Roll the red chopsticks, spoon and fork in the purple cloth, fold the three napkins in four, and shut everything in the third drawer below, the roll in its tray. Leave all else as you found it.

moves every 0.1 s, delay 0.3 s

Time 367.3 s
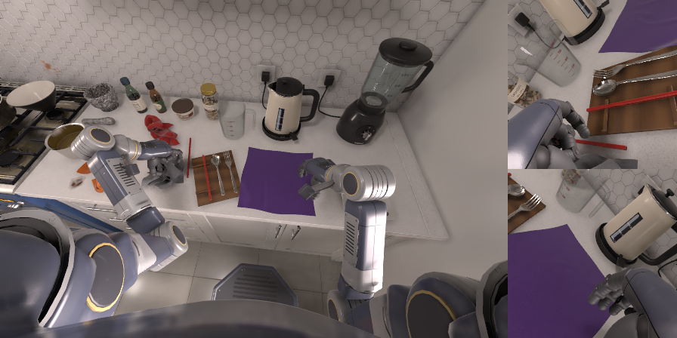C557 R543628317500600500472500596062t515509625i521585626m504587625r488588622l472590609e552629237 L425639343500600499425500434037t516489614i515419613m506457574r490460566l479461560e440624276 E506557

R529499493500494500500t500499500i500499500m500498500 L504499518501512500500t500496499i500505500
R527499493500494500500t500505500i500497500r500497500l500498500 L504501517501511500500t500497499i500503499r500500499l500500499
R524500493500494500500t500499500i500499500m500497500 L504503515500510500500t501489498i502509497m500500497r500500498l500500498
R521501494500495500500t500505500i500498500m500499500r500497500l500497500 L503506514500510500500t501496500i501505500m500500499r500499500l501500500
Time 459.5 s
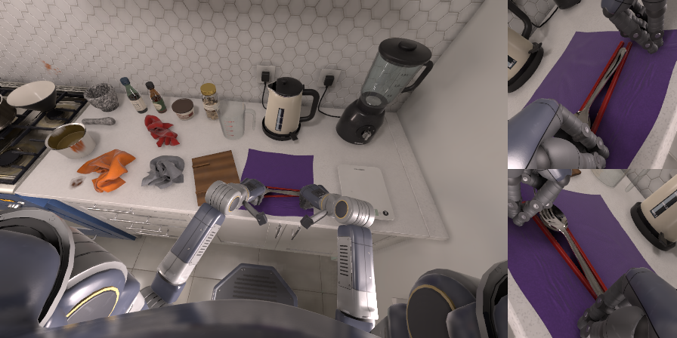C557 R543659312500600499463501593000t514546625i522551626m503547626r488547622l472549610e545626216 L499659317499600498438498422000t516453625i524448626m505454625r490460565l479461558e440628237 E506557

R502502492 L503502491499500501500r500500497l500500498
R503502491499500499500 L504502490m499506497r500499497l500500498
R504502491 L504503490l500500498
R504502491499500500500 L503503490r500499498l500499498
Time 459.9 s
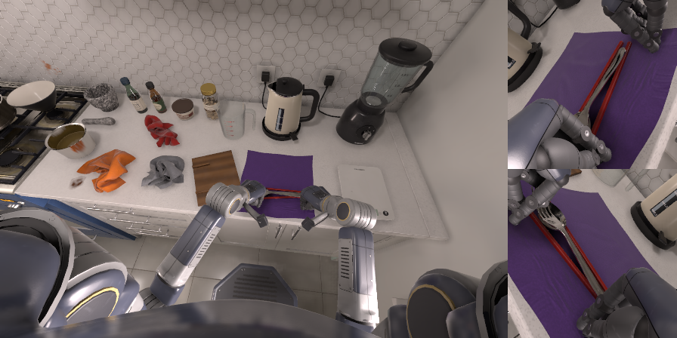C557 R544659311500600499463501593000t514549624i523551626m502546625r488547622l472549610e545626215 L500660315499600498438498422000t516448623i527452625m505460621r490460561l479460555e440628236 E506557

R503502491498500500500 L503503490499501501500r500499498
R503502491 L503503490l500499499
R503502492 L503503490499500501500m499505496r499499499l500499499
R503502492499500499500 L503503490499500501500r499499499l500499499
